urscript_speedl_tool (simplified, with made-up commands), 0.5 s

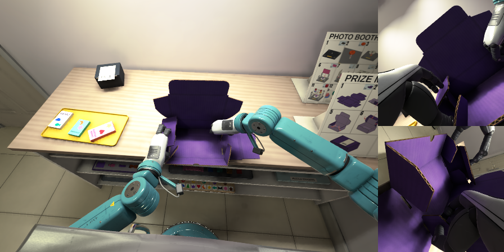R 128 534 353, 11 89 43, -99 6 14, 0, tips 17 36 107, 20 50 108, 6 45 62. L -76 491 278, 11 80 59, 0 59 -81, 67, tips 16 -6 125, 21 -87 126, 4 -88 125. Base. Head 5 54. Camera 563, 0 81 58, 100 0 0

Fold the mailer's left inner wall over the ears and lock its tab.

right: speedl(in_tool([0.018, -0.001, 0.016, 0.01, 0.02, -0.01]), a=5)
right: rq_move(255)
right: set_thumb([0.000, 0.000, 0.000])
right: set_index([0.000, 0.000, 0.000])
right: set_middle([0.000, 0.000, 0.000])
left: speedl(in_tool([0.007, -0.014, 0.016, -0.04, 0.02, 0.10]), a=5)
left: rq_move(77)
left: set_thumb([-0.003, 0.000, -0.001])
left: set_index([-0.002, 0.000, 0.000])
left: set_middle([0.000, 0.000, 0.000])
set_base([0.000, 0.000, 0.000])
set_head([0.00, 0.00])
